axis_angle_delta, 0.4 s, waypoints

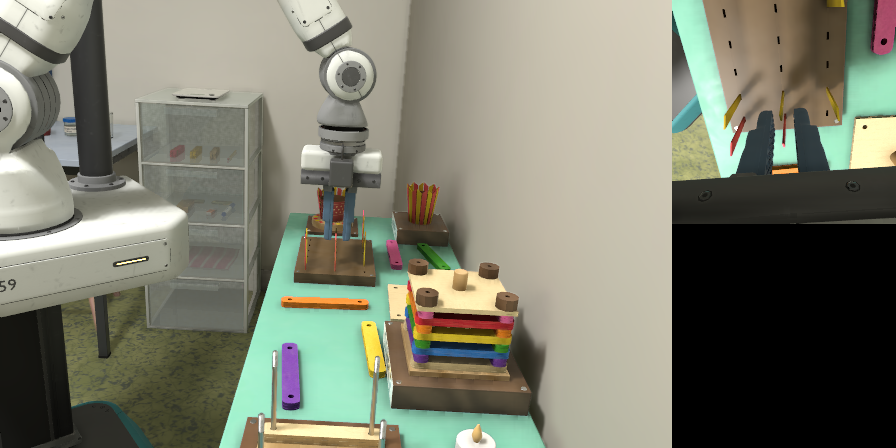R 287 377 756, 0 0 -100, 63 78 -1, 15. Camera 932 -148 1040, -74 60 -31, 61 79 5

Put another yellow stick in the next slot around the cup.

position: 0.0 0.0 0.0; rotation: 0.66 -0.49 -0.58 0.6; gripper: 0.2
